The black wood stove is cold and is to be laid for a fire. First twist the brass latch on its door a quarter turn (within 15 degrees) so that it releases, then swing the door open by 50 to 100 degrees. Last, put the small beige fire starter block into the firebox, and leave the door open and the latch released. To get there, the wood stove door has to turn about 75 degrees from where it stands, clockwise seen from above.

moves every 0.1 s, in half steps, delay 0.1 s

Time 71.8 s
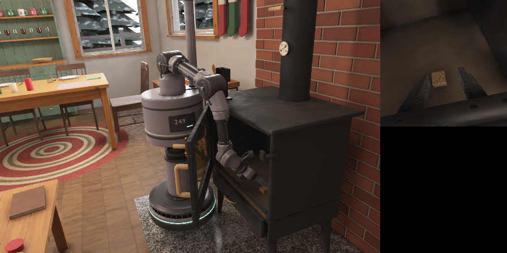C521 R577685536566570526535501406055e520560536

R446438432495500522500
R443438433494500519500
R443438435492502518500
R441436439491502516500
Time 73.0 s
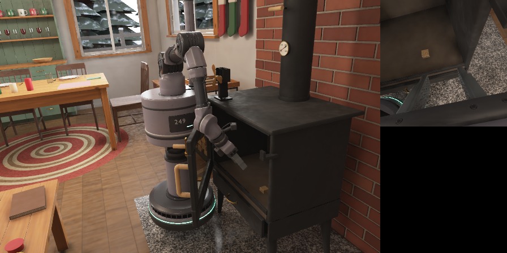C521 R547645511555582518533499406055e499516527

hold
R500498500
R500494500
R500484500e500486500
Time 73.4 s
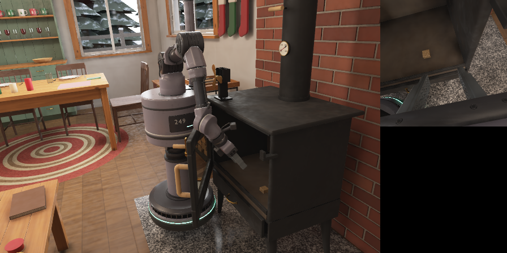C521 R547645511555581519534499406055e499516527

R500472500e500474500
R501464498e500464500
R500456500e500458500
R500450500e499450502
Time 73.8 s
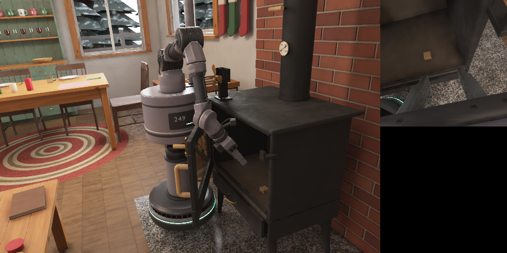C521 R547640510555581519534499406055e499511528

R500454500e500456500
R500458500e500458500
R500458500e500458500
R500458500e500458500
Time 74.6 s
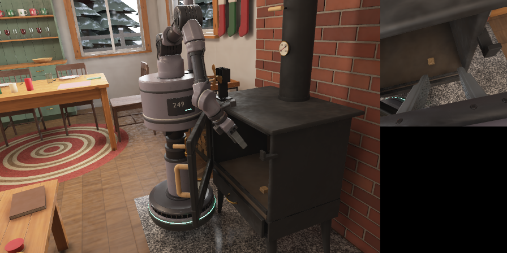C521 R547620510555581519534499406055e499491528

R500462500e500462500
R500466500e501466498
R500462500e500462500
R500462500e500462500
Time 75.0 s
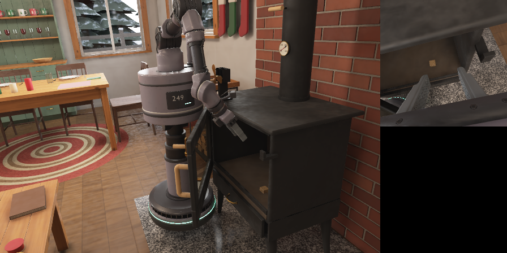C521 R547611510555581519534499406055e499483528

R500462500e500462500
R500462500e500462500
R500462500e500462500
R500462500e500462500
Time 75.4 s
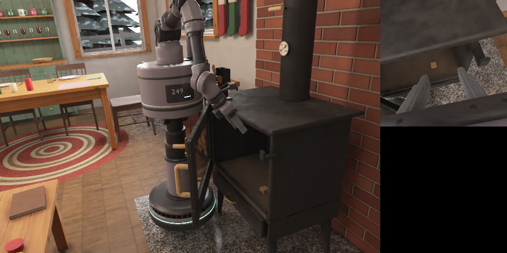C521 R547603510555581519534499406055e499474528

R500466500e501466498
R500476500e502474496
R500488500
hold
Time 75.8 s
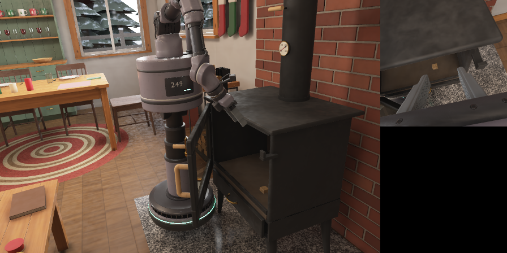C521 R547596511555581519534500406055e499467527

R500498500
hold
hold
hold
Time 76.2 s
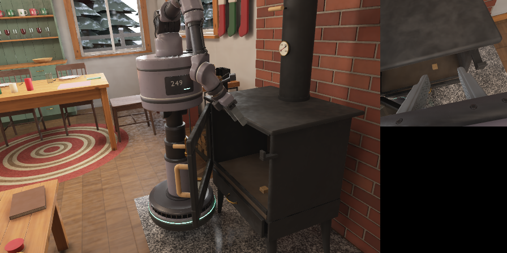C521 R547595510555581519534499406055e499467527

R474496504502508496500
R446494510504518491500
R424492516503522488500
R413492522502524490500
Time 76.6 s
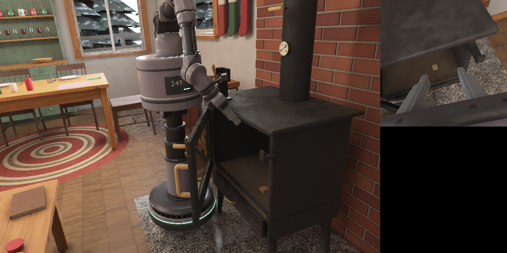C521 R539595512560579515525499403055e494465526

R409494527504526491500
R408496529503526493500
R408502529502524494500
R406508528500524496500
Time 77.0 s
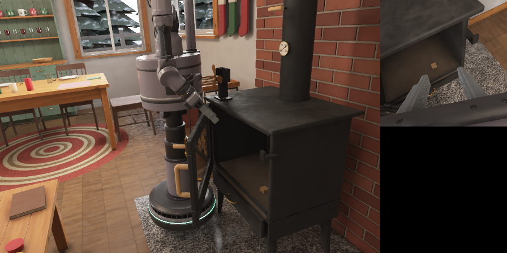C521 R519593517567574503506499400055e475463524

R405516525499524497500
R406522522499524497500
R408530522498526499500
R408536522497526501500
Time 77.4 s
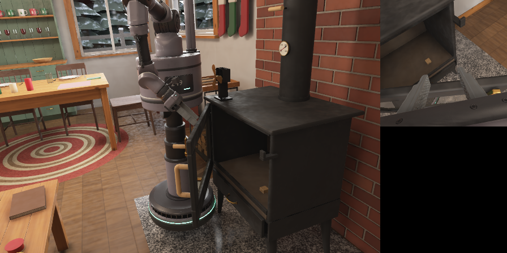C521 R498597522569572489487498401055e453467525

R412542524499526502500
R414546525499526502500
R418552524497526501500
R421560523498528504500
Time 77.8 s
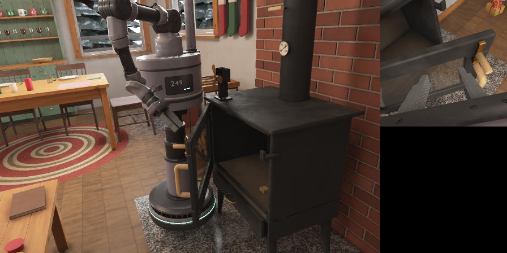C521 R479606528565571474467496406055e429478531

R429570514500530504500
R438578502500530504500
R455584477503526503500
R474584454505524504500
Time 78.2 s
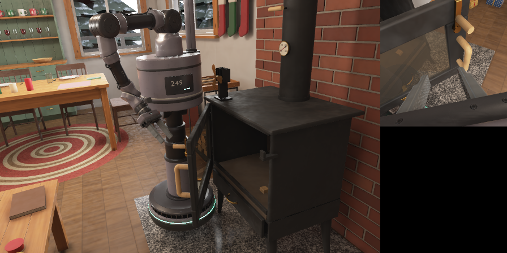C521 R465622530558571460448495415055e413493542

R496574436506520502500
R516562424502514501500
R531552420500512500500
R542544420501510498500
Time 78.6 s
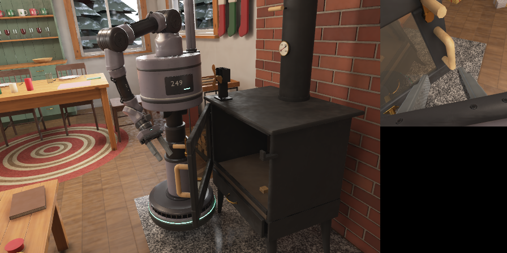C521 R465637515553572456438498422055e420507537

R548540427499506497500
R550538438499504497500
R543534453499504497500
R534532466
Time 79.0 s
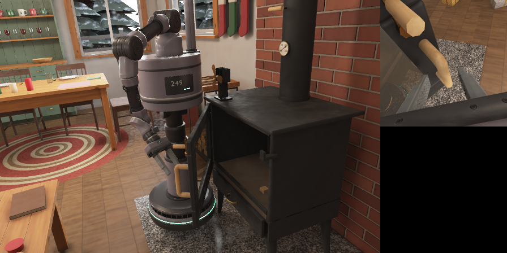C521 R475646501553571454435500424055e436516530

R525526476
R520522482
R512512492
R503504497
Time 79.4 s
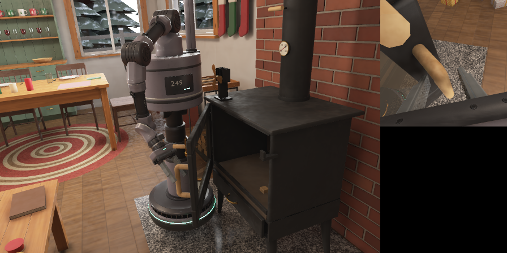C521 R480651496553571454434500425055e444523529

hold
hold
R502500501500500500463
hold
hold
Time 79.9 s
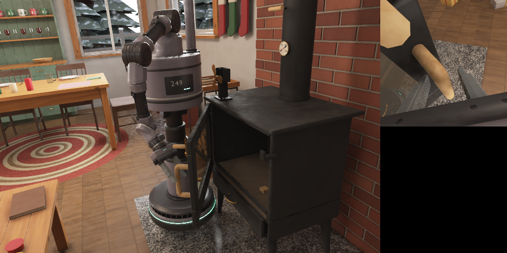C521 R480651496553571453434500425055e445523529

hold
hold
R500500500
R497500501
R482498506500504500495
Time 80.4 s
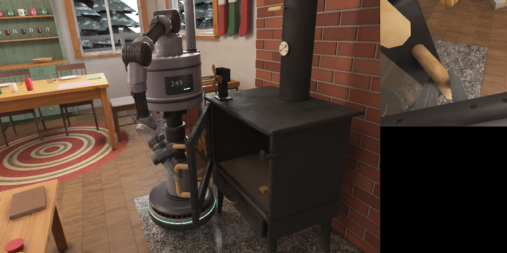C521 R480651496553571453434500425022e445523529

R465496511500508500500
R447496519500512500500
R431496525500514500500
R419496533500518500500
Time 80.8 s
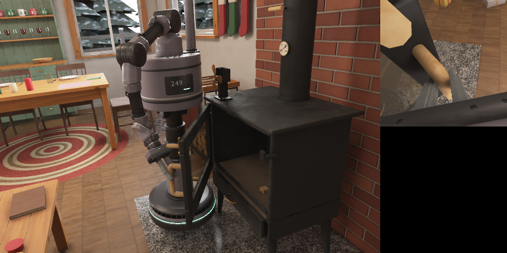C521 R471651499549571449429499430022e439523532

R411498541502520501500
R412500546502520501500
R415500549502520501500
R418500552502518501500
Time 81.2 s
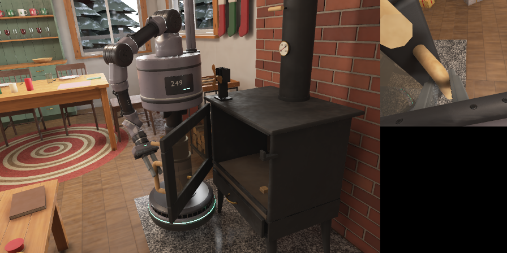C521 R450651509541571442418500442022e418523545

R419502555502518501500
R424502557502518501500
R431502556502518501500
R445502549504514502500
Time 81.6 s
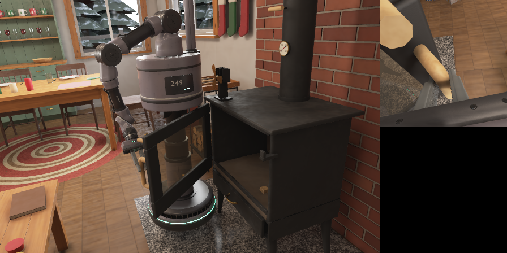C521 R434650520533571438412500452022e407523556

R457504541504510502506
R469504533502508501505
R477504525502506501500
R490504513
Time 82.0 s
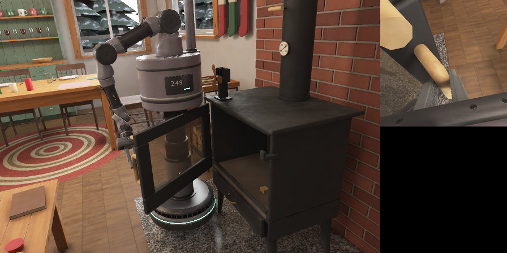C521 R425650529528571436408500460022e399522569

hold
hold
hold
R502504501
hold
hold
R500500500500500500500
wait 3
R500500500500500500538
hold
hold
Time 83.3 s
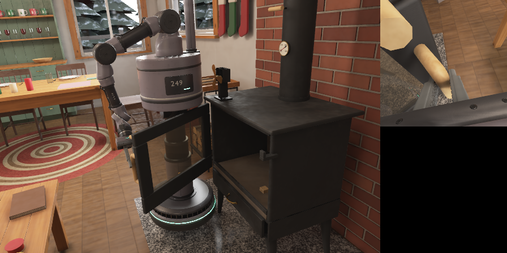C521 R424650529528571436408500460022e399522570

hold
hold
hold
R498494504
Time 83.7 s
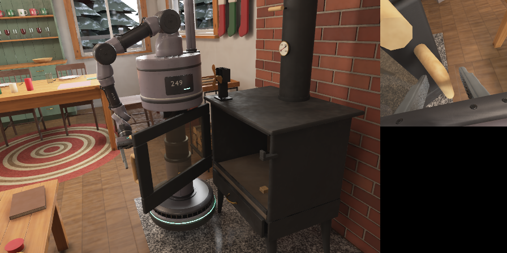C521 R424650529528571436408500460060e399522570

R492480518
R487466531
R483452541
R482446542503500499500
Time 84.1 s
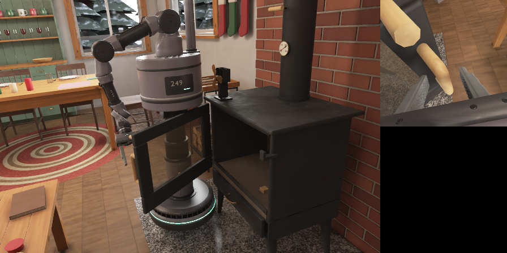C521 R422646533527571436408499460060e396518574

R486448540
R489456532
R490464524
R495474517
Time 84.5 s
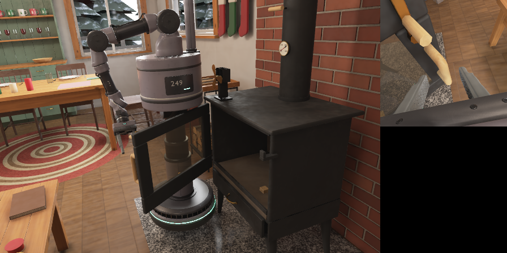C521 R419635541527572436408500461060e390507582

R499488508
R499496502
hold
hold
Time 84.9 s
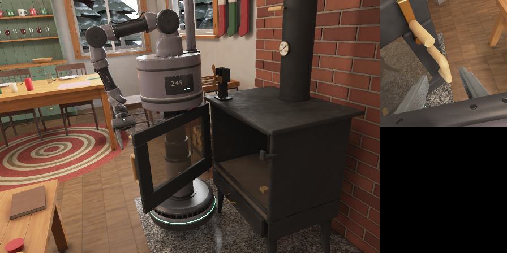C521 R418632544527572436408500461060e389504584

hold
hold
hold
hold
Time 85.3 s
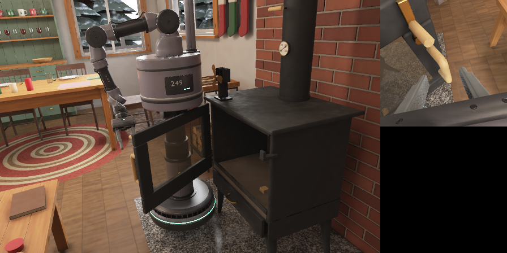C521 R418632544527572436408500460060e389503584

hold
hold
hold
